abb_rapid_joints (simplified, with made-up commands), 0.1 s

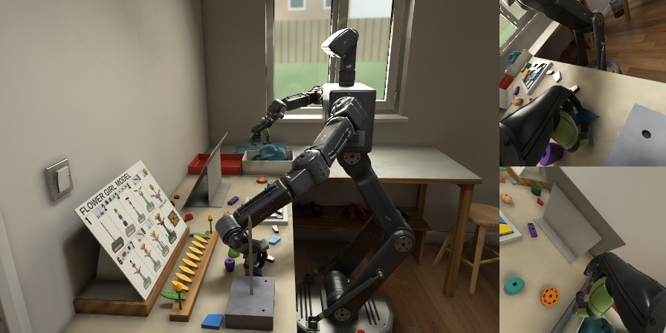R joints 38 85 -49 130 61 -51 33, 396 -298 966, 1 0 -100, 95 32 1, 21, tips 16 21 107, 17 72 108, 6 43 74, -10 40 66, -22 39 60. L joints 51 59 -78 39 117 -92 -148, 345 520 771, 0 0 -100, 48 88 0, 11, tips 18 -28 106, 18 -65 108, 7 -44 67, -10 -40 59, -21 -40 54. Torso joints 460. Base. Camera 249 1473 1438, 11 -94 -31, -99 -11 -2
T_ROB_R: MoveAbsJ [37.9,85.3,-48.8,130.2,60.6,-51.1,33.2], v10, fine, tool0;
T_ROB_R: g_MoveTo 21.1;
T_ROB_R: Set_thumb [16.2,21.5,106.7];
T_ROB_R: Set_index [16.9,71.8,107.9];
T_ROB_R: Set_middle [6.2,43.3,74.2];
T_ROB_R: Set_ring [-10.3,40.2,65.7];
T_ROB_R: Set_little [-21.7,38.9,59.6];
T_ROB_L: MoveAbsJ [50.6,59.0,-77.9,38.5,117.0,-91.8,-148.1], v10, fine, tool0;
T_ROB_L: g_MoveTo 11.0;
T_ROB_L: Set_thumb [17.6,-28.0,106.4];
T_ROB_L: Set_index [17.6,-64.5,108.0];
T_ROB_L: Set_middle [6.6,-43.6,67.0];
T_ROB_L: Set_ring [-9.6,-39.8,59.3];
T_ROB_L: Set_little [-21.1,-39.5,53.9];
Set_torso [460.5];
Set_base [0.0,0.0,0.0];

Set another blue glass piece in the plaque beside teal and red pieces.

T_ROB_R: g_MoveTo 21.6;
T_ROB_R: Set_thumb [16.7,21.4,107.1];
T_ROB_R: Set_index [16.5,71.8,107.9];
T_ROB_R: Set_middle [6.2,43.2,73.6];
T_ROB_R: Set_ring [-10.4,40.2,65.5];
T_ROB_R: Set_little [-21.0,38.9,59.1];
T_ROB_L: MoveAbsJ [50.7,59.9,-77.8,40.1,116.9,-91.8,-147.3], v80, fine, tool0;
T_ROB_L: g_MoveTo 0.0;
T_ROB_L: Set_thumb [18.1,-32.4,104.6];
T_ROB_L: Set_index [18.7,-58.3,105.1];
T_ROB_L: Set_middle [6.6,-43.6,64.7];
T_ROB_L: Set_ring [-9.6,-40.9,57.0];
T_ROB_L: Set_little [-21.1,-40.6,52.4];
